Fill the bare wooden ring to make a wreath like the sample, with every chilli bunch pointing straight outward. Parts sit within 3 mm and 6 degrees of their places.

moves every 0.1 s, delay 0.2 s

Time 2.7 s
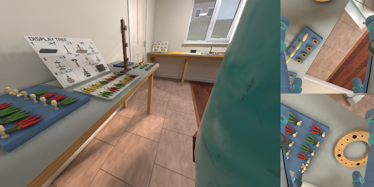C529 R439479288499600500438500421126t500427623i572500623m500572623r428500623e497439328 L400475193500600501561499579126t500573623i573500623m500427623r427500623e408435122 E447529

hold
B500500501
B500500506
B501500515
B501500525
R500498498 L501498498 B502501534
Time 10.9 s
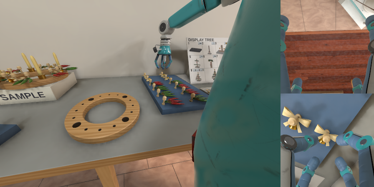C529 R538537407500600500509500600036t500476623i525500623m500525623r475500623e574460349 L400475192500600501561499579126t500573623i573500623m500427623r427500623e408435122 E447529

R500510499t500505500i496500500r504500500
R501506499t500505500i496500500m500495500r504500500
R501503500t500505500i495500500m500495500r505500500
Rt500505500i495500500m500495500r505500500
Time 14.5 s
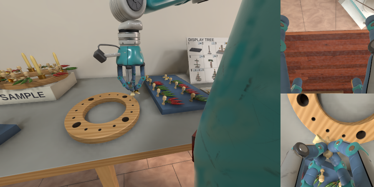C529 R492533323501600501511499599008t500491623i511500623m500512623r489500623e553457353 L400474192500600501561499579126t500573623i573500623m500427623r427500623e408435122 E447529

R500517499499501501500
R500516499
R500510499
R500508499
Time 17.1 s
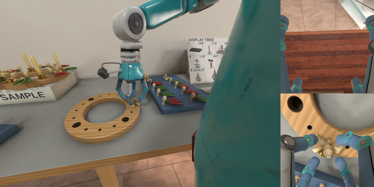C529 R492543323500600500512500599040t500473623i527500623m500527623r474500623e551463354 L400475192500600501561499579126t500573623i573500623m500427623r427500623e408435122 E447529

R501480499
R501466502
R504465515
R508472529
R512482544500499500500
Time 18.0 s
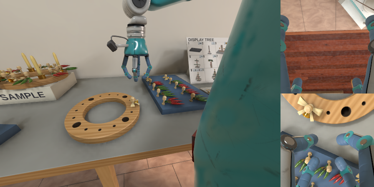C529 R499527346500600500511500599040t500473623i527500623m500527623r474500623e568453350 L400474192500600501561499579126t500573623i573500623m500427623r427500623e408435122 E447529

R516504557
R515506554
R514508550501499500500
R512510541
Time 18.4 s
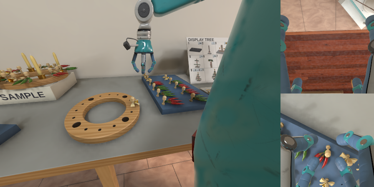C529 R505529368500600499510501599040t500473623i527500623m500527623r474500623e572455349 L400474192500600501561499579126t500573623i573500623m500427623r427500623e408435122 E447529

R509512530
R505512518
R503511509500499500500
R502506503
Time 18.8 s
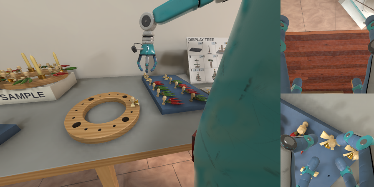C529 R510534385500600500509500600040t500473623i527500623m500527623r474500623e570458350 L400474192500600501561499579126t500573623i573500623m500427623r427500623e408435122 E447529

R501501500
hold
hold
R500503500t500505500i496500500m500495500r504500500
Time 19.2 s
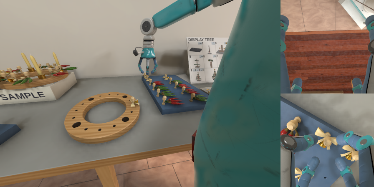C529 R511537386500600500508500600040t500473623i527500623m500527623r474500623e569459351 L400474192500600501561499579126t500573623i573500623m500427623r427500623e408435122 E447529

R500507500i495500500r505500500e497501501
R500510499t500505500i495500500m500494500r505500500e496500501
R500511499t500505500i495500500m500494500r505500500
R500510499t500505500i495500500m500494500r505500500
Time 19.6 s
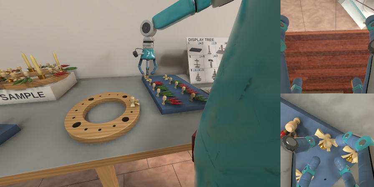C529 R511540386500600500509500600031t500478623i523500623m500522623r478500623e568459351 L400474192500600501561499579126t500573623i573500623m500427623r427500623e408435122 E447529

R501507500t500505500i495500500m500494500r505500500
R501503500t500505500i495500500m500494500r505500500
Rt500505500i495500500m500494500r506500500
Rt500505500i495500500m500494500r506500500
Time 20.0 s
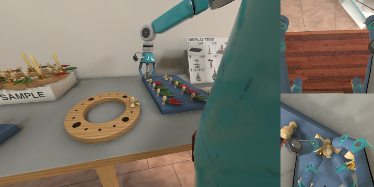C529 R511543386500600500509500600020t500483623i518500623m500517624r482500623e567461351 L400474192500600501561499579126t500573623i573500623m500427623r427500623e408435122 E447529

Rt500505500i494500500m500494500r506500500
Rt500506500i494500500r506500500
Rt500500499i494500499m500499498r501500499
Rt500504498i495500497m500492496r506500497
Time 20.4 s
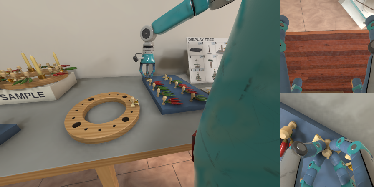C529 R511543386500600500508500600011t500488624i513500624m500512625r488500624e567461351 L400474192500600501561499579126t500573623i573500623m500427623r427500623e408435122 E447529

Rt500509495i489500493m500485492r513500493
R500495500t500511494i487500492m500483491r516500491
R500476500m500484492r515500492
R498458498500498500500
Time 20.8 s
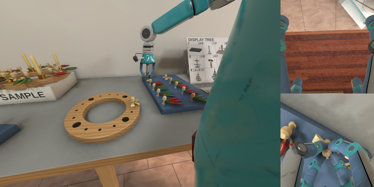C529 R511543386500600500509500600009t500489624i511500623m500511624r489500624e567461351 L400474192500600501561499579126t500573623i573500623m500427623r427500623e408435122 E447529

R488459488500489500500
R476470478500478500500m500484491
R467483470500469500500
R463492465500464500500t500511494i486500492m500483490r515500491
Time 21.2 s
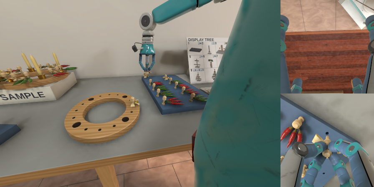C529 R505528381500600500492500600008t500489623i511500623m500511624r489500623e568456350 L400474192500600501561499579126t500573623i573500623m500427623r427500623e408435122 E447529

R461498463500462500500r516500491e472502506
R461500463500462500500e470501505
R461502463500462500500m500482490
R461503464499462500500t500512494i485500492r517500491
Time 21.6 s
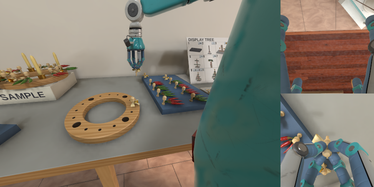C529 R488526366500600500440500580008t500489623i511500623m500511624r489500623e557456353 L400474192500600501561499579126t500573623i573500623m500427623r427500623e408435122 E447529

R462505465499464500500i485500491r517500490
R465508467500466501500t500512493
R470510472500471501500i484500491m500481489r518500490
R477512477500477500500
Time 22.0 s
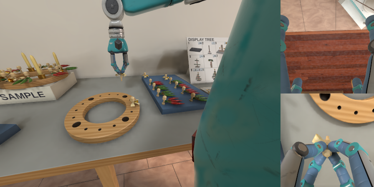C529 R473528353501600500409500542008t500489623i511500623m500511624r489500623e542460354 L400474192500600501561499579126t500573623i573500623m500427623r427500623e408435122 E447529

R486513486500485500500t500513493i484500490m499480488r518500489
R493512492499492500500i483500490r519500489e491505499
R498507497e495500499
R500501499500500501500t500513492m499480488r519500488e499501500
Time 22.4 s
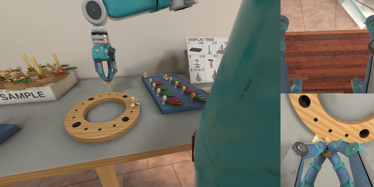C529 R464535344500600500401501512008t500489623i511500623m500511624r489500623e533464353 L400474192500600501561499579126t500573623i573500623m500427623r427500623e408435122 E447529

Re500500500
hold
hold
R501503500501499501500
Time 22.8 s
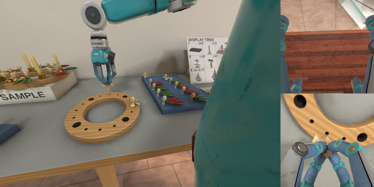C529 R464535344500600500401500512008t500489623i511500623m500511624r489500623e533463353 L400474192500600501561499579126t500573623i573500623m500427623r427500623e408435122 E447529

R501507499
R501508499501500500500
R501507499501500500500
R501508500
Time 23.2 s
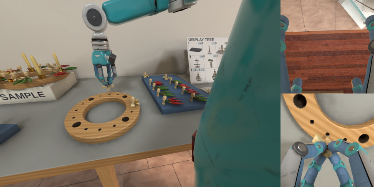C529 R464538344499600501401499511008t500489623i511500623m500511624r489500623e533464353 L400474192500600501561499579126t500573623i573500623m500427623r427500623e408435122 E447529

R501509500
R500508500
R500506500
R501503500
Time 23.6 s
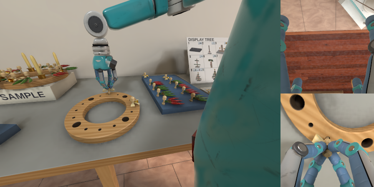C529 R464542344499600502401499511008t500489623i511500623m500511624r489500623e532466353 L400474192500600501561499579126t500573623i573500623m500427623r427500623e408435122 E447529

hold
hold
hold
Rt500507497i491500496m499489495r510500495
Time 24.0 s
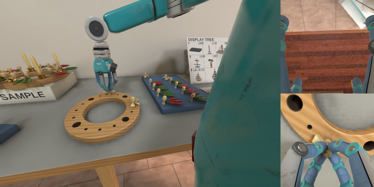C529 R464543344499600502401499511008t500489623i511500623m500511624r489500623e532467353 L400474192500600501561499579126t500573623i573500623m500427623r427500623e408435122 E447529

R500499499t500500501i499500500m500499500r501500500
Rt500499500i501500500m500501500r499500500
Rt500498499i503500499m500503499r498500499
Rt500497499i504500499m500504499r497500499
